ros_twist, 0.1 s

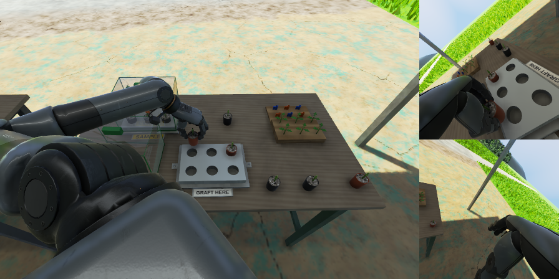R 513 -304 1319, 0 0 -100, 100 0 0, 96, tips 17 -13 122, 29 106 123, 6 107 125, -18 107 121. L 338 459 920, 0 1 -100, -83 56 1, 32, tips 17 -21 123, 26 -70 125, 6 -70 124, -13 -42 57. Base. Head 52 50. Camera 98 60 1447, 40 50 -77, 78 -62 0

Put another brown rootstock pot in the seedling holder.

right_twist: {linear: {x: 0.000, y: 0.000, z: 0.000}, angular: {x: 0.00, y: 0.00, z: 0.00}}
right_gripper: {position: 0.096}
right_thumb: {thumb_x: 0.000, thumb_y: 0.000, thumb_z: 0.000}
right_index: {index_x: 0.000, index_y: 0.000, index_z: 0.000}
right_middle: {middle_x: 0.000, middle_y: 0.000, middle_z: 0.000}
right_ring: {ring_x: 0.000, ring_y: 0.000, ring_z: 0.000}
left_twist: {linear: {x: -0.063, y: -0.047, z: -0.031}, angular: {x: 0.00, y: 0.00, z: -0.14}}
left_gripper: {position: 0.017}
left_thumb: {thumb_x: 0.000, thumb_y: 0.000, thumb_z: 0.000}
left_index: {index_x: 0.000, index_y: 0.000, index_z: 0.000}
left_middle: {middle_x: 0.000, middle_y: 0.000, middle_z: 0.000}
left_ring: {ring_x: 0.000, ring_y: 0.000, ring_z: 0.000}
cmd_vel: {linear: {x: 0.000, y: 0.000}, angular: {z: 0.00}}
head: {pan: 0.00, tilt: 0.00}
